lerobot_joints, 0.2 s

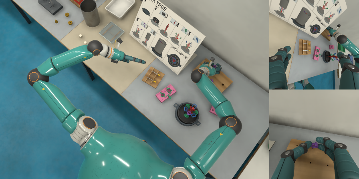R joints 114 47 -94 77 -139 68 -12, 769 -194 59, 75 -31 -58, -19 -95 26, 13, tips 0 -15 145, 12 13 145, -12 17 147. L joints 71 99 -30 115 -57 48 -55, 520 210 200, 39 -68 -62, -14 -71 69, 126, tips 0 73 146, 12 -71 147, -12 -72 147. Torso joints 381. Base. Camera 67 -38 1236, 28 16 -95, 46 -89 -1
{"right_j1.pos": 114.3, "right_j2.pos": 47.5, "right_j3.pos": -94.2, "right_j4.pos": 77.2, "right_j5.pos": -139.0, "right_j6.pos": 68.2, "right_j7.pos": -12.4, "right_grip.pos": 10, "right_thumb_x.pos": 0.0, "right_thumb_y.pos": -14.9, "right_thumb_z.pos": 145.5, "right_index_x.pos": 11.5, "right_index_y.pos": 13.0, "right_index_z.pos": 145.5, "right_middle_x.pos": -11.5, "right_middle_y.pos": 17.4, "right_middle_z.pos": 146.9, "left_j1.pos": 70.8, "left_j2.pos": 98.6, "left_j3.pos": -30.2, "left_j4.pos": 115.4, "left_j5.pos": -56.8, "left_j6.pos": 48.3, "left_j7.pos": -54.5, "left_grip.pos": 100, "left_thumb_x.pos": 0.0, "left_thumb_y.pos": 73.3, "left_thumb_z.pos": 145.8, "left_index_x.pos": 11.5, "left_index_y.pos": -71.5, "left_index_z.pos": 147.1, "left_middle_x.pos": -11.5, "left_middle_y.pos": -72.2, "left_middle_z.pos": 147.1, "t1.pos": 380.6, "forward.pos": 0.0, "left.pos": 0.0, "turn_left.pos": 0.0}

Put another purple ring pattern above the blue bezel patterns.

{"right_j1.pos": 116.4, "right_j2.pos": 48.6, "right_j3.pos": -93.3, "right_j4.pos": 78.0, "right_j5.pos": -136.3, "right_j6.pos": 69.4, "right_j7.pos": -15.6, "right_grip.pos": 0, "right_thumb_x.pos": 0.0, "right_thumb_y.pos": -11.5, "right_thumb_z.pos": 144.4, "right_index_x.pos": 11.5, "right_index_y.pos": 13.3, "right_index_z.pos": 145.4, "right_middle_x.pos": -11.5, "right_middle_y.pos": 12.6, "right_middle_z.pos": 145.5, "left_j1.pos": 70.8, "left_j2.pos": 98.6, "left_j3.pos": -30.2, "left_j4.pos": 115.4, "left_j5.pos": -56.8, "left_j6.pos": 48.3, "left_j7.pos": -54.5, "left_grip.pos": 100, "left_thumb_x.pos": 0.0, "left_thumb_y.pos": 73.4, "left_thumb_z.pos": 145.8, "left_index_x.pos": 11.5, "left_index_y.pos": -71.0, "left_index_z.pos": 147.3, "left_middle_x.pos": -11.5, "left_middle_y.pos": -72.4, "left_middle_z.pos": 147.2, "t1.pos": 380.7, "forward.pos": 0.0, "left.pos": 0.0, "turn_left.pos": 0.0}
